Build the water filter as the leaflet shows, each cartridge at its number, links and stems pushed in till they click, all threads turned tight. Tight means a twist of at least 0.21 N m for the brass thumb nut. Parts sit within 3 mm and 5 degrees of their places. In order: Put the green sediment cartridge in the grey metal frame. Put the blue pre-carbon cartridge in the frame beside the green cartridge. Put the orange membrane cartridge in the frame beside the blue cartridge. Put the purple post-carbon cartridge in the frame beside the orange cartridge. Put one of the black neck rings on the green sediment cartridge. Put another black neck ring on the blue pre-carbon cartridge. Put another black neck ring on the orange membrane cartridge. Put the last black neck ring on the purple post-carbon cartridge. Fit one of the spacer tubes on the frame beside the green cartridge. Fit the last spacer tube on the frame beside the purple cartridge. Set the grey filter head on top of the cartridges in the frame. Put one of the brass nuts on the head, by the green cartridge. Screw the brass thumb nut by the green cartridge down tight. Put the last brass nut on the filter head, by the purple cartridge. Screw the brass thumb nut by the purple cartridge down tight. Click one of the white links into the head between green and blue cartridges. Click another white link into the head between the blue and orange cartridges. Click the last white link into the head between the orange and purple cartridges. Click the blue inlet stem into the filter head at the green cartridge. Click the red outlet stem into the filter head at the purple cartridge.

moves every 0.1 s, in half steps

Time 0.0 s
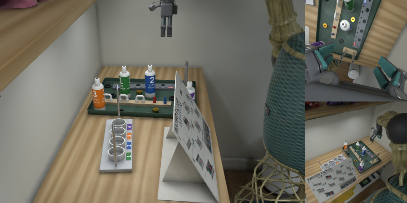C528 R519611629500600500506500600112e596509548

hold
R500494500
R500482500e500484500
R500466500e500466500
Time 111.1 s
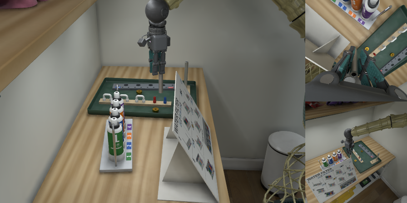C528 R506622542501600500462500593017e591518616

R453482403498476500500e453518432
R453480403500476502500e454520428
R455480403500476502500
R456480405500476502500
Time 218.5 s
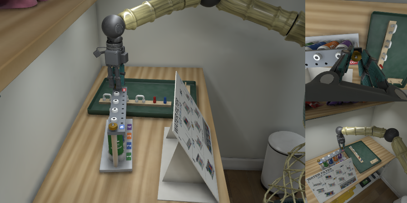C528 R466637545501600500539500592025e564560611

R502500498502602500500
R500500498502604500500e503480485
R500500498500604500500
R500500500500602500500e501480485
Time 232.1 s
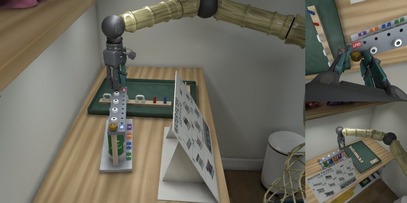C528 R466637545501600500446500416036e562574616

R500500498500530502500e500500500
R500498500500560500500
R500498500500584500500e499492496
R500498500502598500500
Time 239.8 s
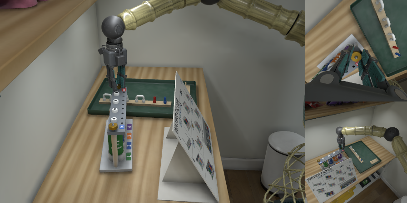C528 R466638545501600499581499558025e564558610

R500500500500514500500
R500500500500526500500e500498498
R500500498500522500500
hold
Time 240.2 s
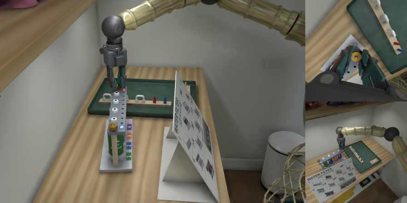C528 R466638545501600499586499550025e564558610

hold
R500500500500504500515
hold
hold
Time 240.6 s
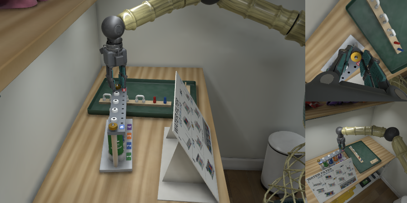C528 R466638545501600499588499548040e564558610

hold
R502496498
R502484498
R500472500
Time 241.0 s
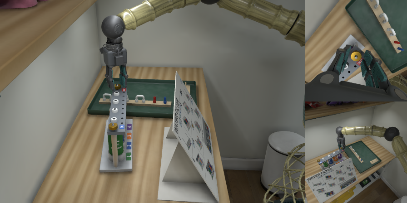C528 R466638544501600499588499548040e564557609

R498458509500496500500
R493452518500492500492e506490507
R487466533500486500500e505500513
R481490547500480500500e504510518
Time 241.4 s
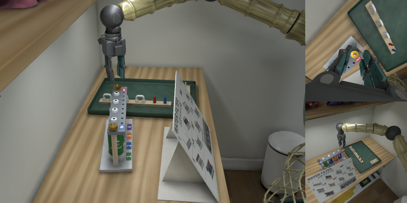C528 R464628548501600499585500553032e566555611

R479512555500472500500e500520520
R478524560500466500500e499528523
R476532562502464502500e497532523
R476534560502462502500
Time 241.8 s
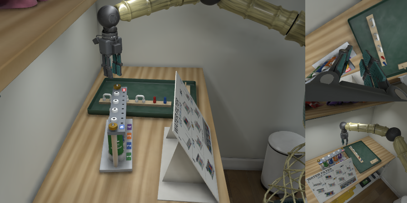C528 R460632560501600499573500569032e565560616

R476538560500462502500
R477538558500464500500
R478538560500464500500
R477536558500464502500e497536517
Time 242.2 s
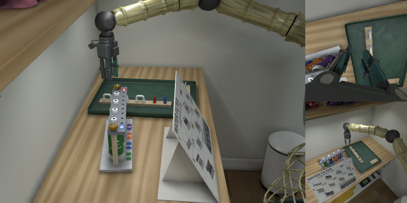C528 R454641574501600499548500588032e564567619

R477540558500464502500e497540515
R479544555500464502500e494540511
R480550549500464502500
R482554542500466502500
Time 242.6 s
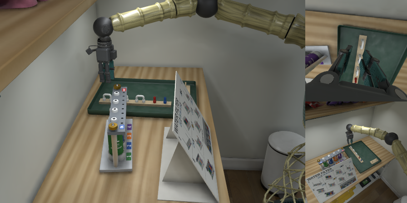C528 R449650586500600499522501597032e563576621

R488562533502476500500
R492560522502486500500
R498548509
R500528502500498502500
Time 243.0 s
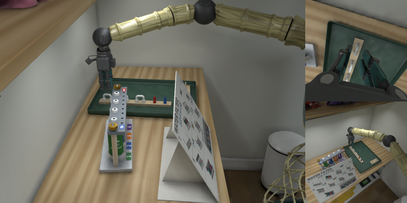C528 R447663592501600500510500600032e562583620

R502514498e501512506
R500506498
hold
hold
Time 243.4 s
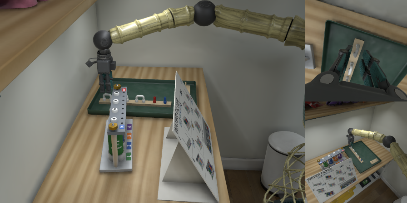C528 R447665591500600500509500600032e562584621

hold
hold
hold
R500510500
R498522500
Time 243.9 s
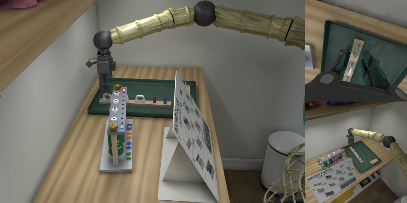C528 R447667592500600500509500600032e562585621

R498536500
R500542500
R502536500
R502522498
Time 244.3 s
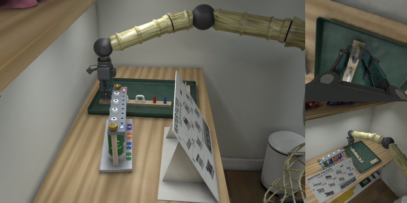C528 R447674592500600500509500600032e561589620

R502510498
hold
hold
R500500500500500500468
hold
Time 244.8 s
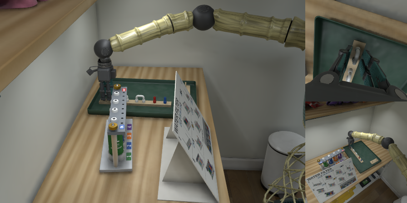C528 R447675592500600500509500600029e561589620

hold
R502498498
hold
hold
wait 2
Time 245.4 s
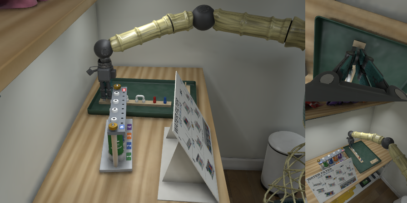C528 R447675592500600500509500600009e561589620

R500486500
R500470498e503490504
R501446496e505478505
R503428493500502500500e507464505
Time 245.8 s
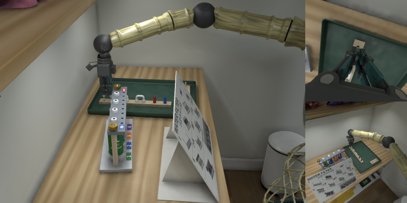C528 R447668591500600500509500600009e561587620

R504414489500508500500e507456503
R507410482500514500500e506452499
R508414472502520500500e507454494
R511420463502526498500
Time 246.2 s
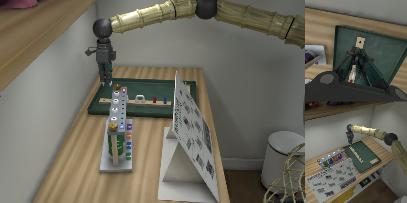C528 R449649587500600500521500598009e563577621

R513426454500530498500
R516432448500530500500
R518438439500530500500
R519444433500532500500e502464479
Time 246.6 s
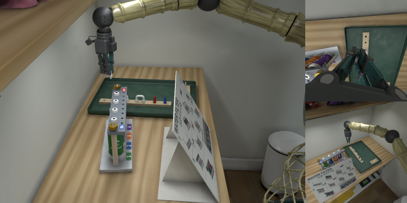C528 R451637577500600500540500591009e564567617

R520452427500534498500e501472477
R522456420500534498500e500470471
R526462409500534500500e499466465
R527466403500536500500e498468462
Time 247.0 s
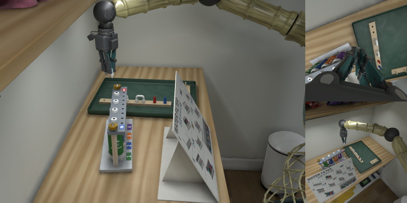C528 R457626557500600501565499576009e564560611

R528470400498538500500e498470462
R527476403498538500500e497472458
R529478402500538500500e496472452
R528476400500538498500e497474447
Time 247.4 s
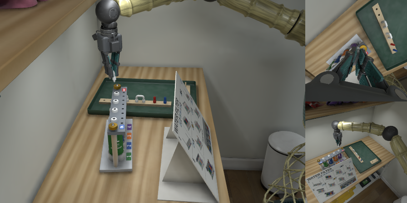C528 R463621536500600501584500554009e564553602

R528476398498538498500e497476445
R528476400500538500500e498476443
R529480402500538500500e500476441
R528486400500536500500e500480439
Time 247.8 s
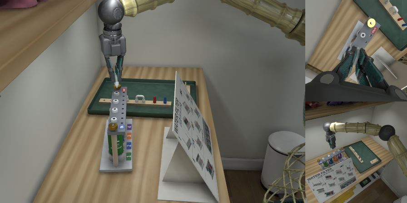C528 R469617514500600501596499528009e563548589

R525496405498534500500e498488441
R523508414498530500500e497494445
R520524428500522500500e497502454
R517538443500514500500e493510465
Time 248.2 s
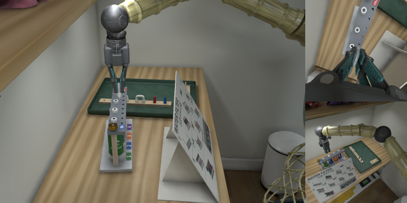C528 R473619497500600501600499509009e563546577

R512552461498510500500e490518480
R508558478498506500500e490522490
R502546491e491520498
R502532498
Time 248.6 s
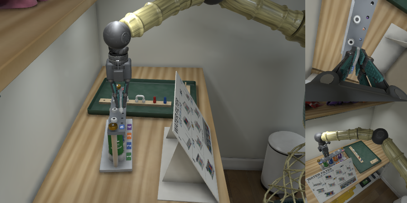C528 R475630493501600500600499505009e561550574

R500516500
R502508500
R500502500
hold
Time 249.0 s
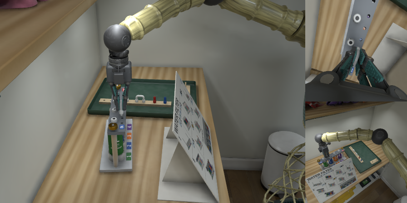C528 R475632493500600500600500505009e560551574

hold
hold
hold
hold
R500498502
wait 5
R502500500
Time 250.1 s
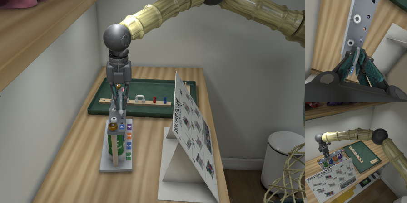C528 R475632493500600500600500505009e560551574

hold
hold
hold
R501500496
R504502491
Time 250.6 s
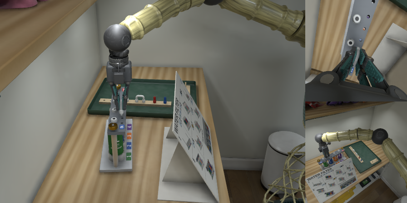C528 R475632493500600500600500505009e560551574

R504504491
R503508495
R502510500500500498500
R500510500
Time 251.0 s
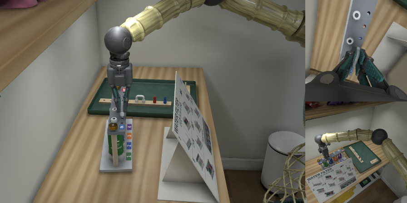C528 R476634492501600500600499505009e560552573

R500510498
R500512498
hold
hold
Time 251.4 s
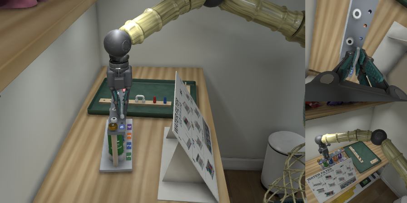C528 R475636491501600500600499505009e560553573

hold
R502500500
R502504500
R500508500
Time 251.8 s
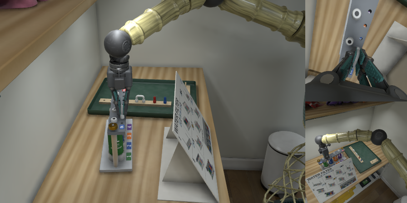C528 R476636491501600500600499505009e560553573

R500512500
R500516500
R500520500
R500526500e495516503
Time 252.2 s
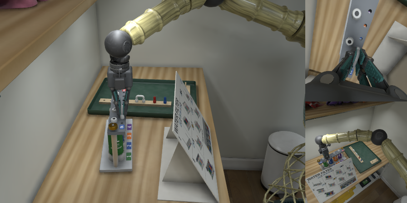C528 R476636491501600499600499505009e560553573

R500530500e493518504
R500534500e494516501
R500538500e494518501
R498504498500500500500
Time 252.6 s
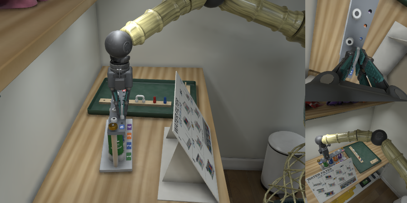C528 R476636491500600500600500505009e559553573

R498504500
hold
R498504500500500500500
hold
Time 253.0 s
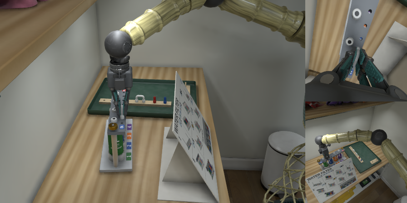C528 R476636491500600500600500505009e560553573

hold
R500498500
R500494500
R500494500500500498500
hold
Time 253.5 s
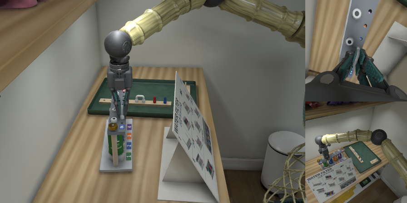C528 R476636491501600500600499505009e560553573

hold
R500498500500500500500
hold
hold
hold
R500500500
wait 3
R500500500500500500511
hold
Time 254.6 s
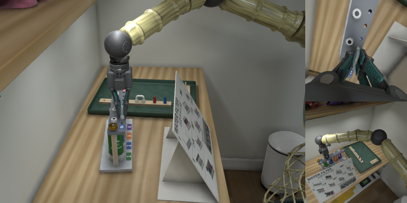C528 R475636491501600500600499505014e560553573

hold
hold
hold
R502490500
R502474500
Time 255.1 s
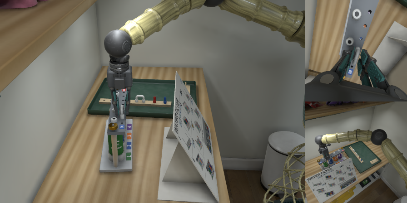C528 R476635492501600500600499505020e560552573

R500452502
R500434502500500500512e511476502
R499432515500496500500e511476512
R499444533500492500500e511476524
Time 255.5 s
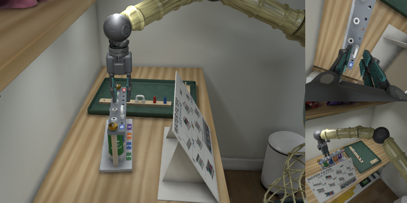C528 R475622494501600500600499507032e562547574

R495462556500486500500e509484543
R493480575500478500500e508494560
R492498588500470498500e506502568
R492508589500466498500e506508570
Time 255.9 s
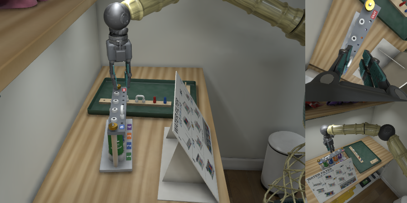C528 R474619510501600500597499525032e564545586

R494516589500464500500e506510570
R494518589502464500500e508514570
R492516589502464500500e510516567
R492518588500464500500e509518565
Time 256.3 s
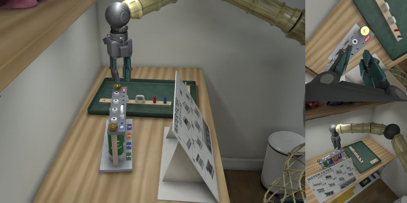C528 R472623530501600500586499550032e566548601

R494518587500462500500e511518563
R492516589500462500500e513518563
R494516589500464500500e512520559
R492516588502464500500e516520556
